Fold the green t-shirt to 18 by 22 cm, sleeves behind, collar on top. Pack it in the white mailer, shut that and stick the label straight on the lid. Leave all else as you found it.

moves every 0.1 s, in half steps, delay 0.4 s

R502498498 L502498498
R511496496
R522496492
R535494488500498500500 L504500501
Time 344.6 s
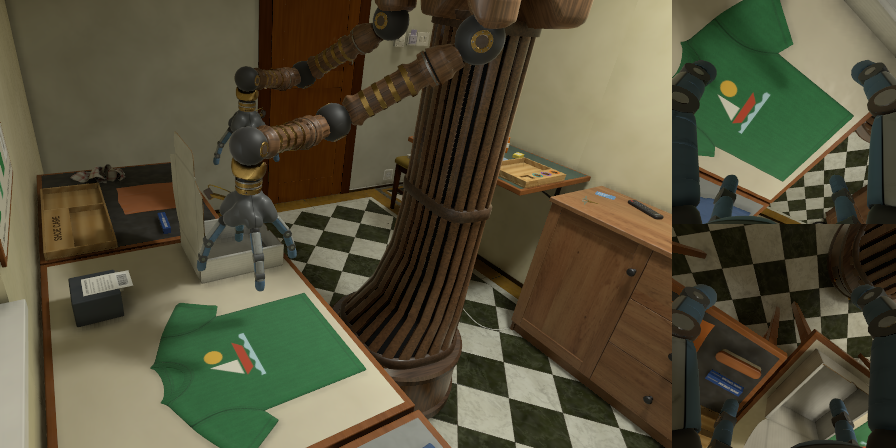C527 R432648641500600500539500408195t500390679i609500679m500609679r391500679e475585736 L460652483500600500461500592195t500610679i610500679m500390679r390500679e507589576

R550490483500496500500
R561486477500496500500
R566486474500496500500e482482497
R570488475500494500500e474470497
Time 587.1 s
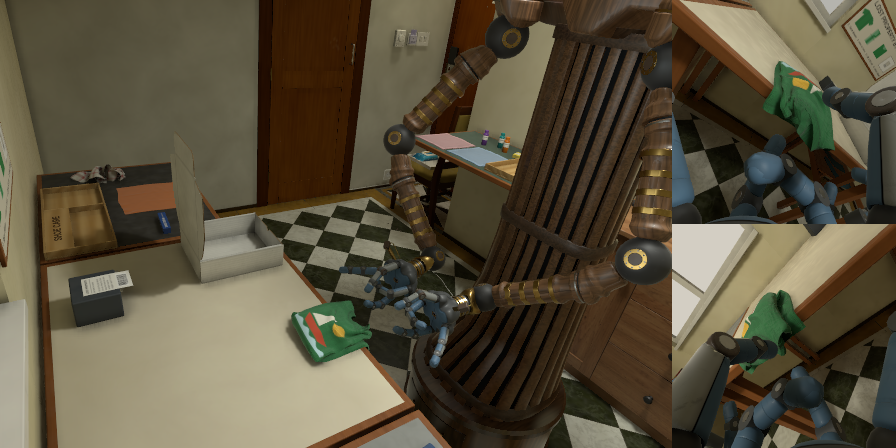C527 R543702522423514438512599507031t500476677i646500657m500527679r526500613e565612624 L561702490408514462488401493066t500576679i646500657m500490679r526500613e686623467

Rt500486502m500494500
Rt500485502m500494500
Rt500485501m500494499
Rt500484501m500494499
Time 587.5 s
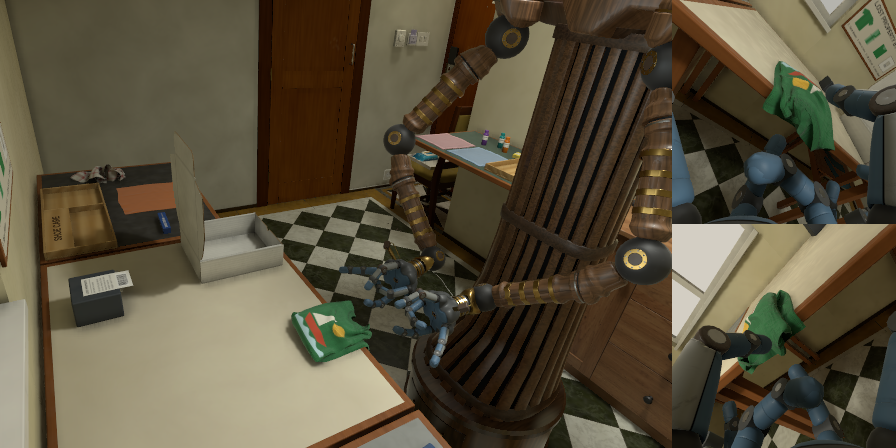C527 R543702522423514438512599507037t500464677i646500657m500521679r526500613e565612624 L561702490408514462488401493067t500577679i646500657m500490679r526500613e686623467

Rt500481501m500494499
Rt500482500m500494499
Rt500484499m500497500
hold
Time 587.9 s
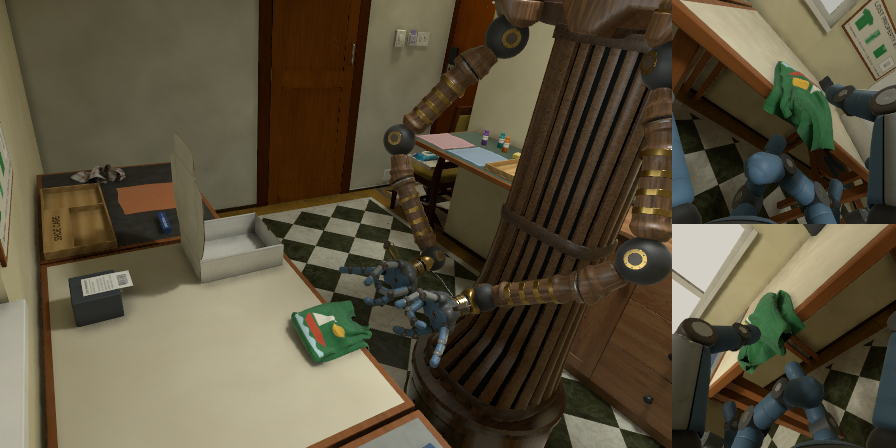C527 R543702522423514438512599507050t500444679i646500657m500514679r526500613e565612624 L561702490408514462488401493067t500577679i646500657m500490679r526500613e686623467

hold
R498506502 L500508498
R492516500500502502500 L497516495498498502500
R486524497497504504500 L491526494497496504500
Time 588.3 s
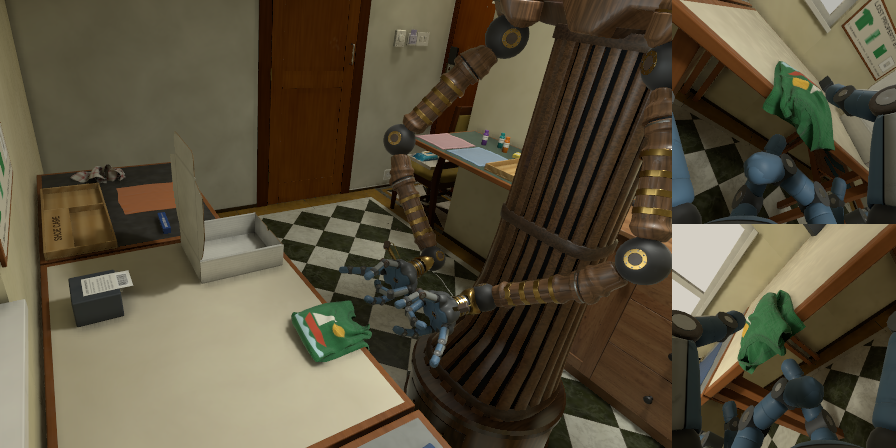C527 R543702522423514438512599507066t500424679i646500657m500509678r526500613e565612624 L561702490408514462488401493067t500577679i646500657m500490679r526500613e686623467

R485530495497506504500 L488534490497494504500e483520546
R481532492497506504500 L486536489497494504500e480520551
R479530492499506506500 L482532488497494504500
R475522491499506506500 L480526488497496504500
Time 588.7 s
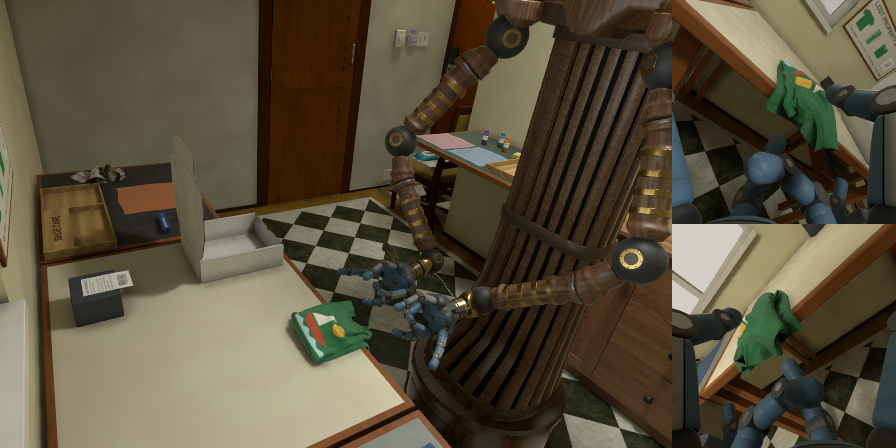C527 R541705522422512439511599506067t500423679i646500657m500509678r526500613e568615622 L560705489409512461489401494067t500577679i646500657m500490679r526500613e684624471

R475514491499506504500 L480520486495496503500
R474508489500504502500 L478512486498494502500
R470504486500504500500 L474506487500494500500
R469500482500504500500 L470502484500496500500
